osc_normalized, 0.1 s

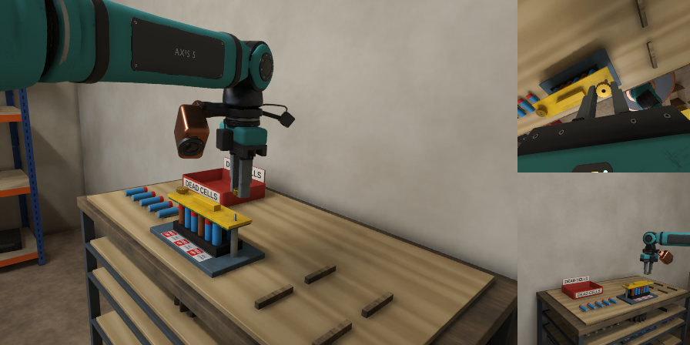R 490 -153 162, -1 0 -100, -79 -61 0, 26. Base. Camera -169 -297 377, 95 16 -26, 18 -98 5

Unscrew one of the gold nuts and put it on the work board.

[0.033, -0.018, 0.000, 0.011, 0.003, -0.278, 0.68, 0.000, 0.000, 0.000]
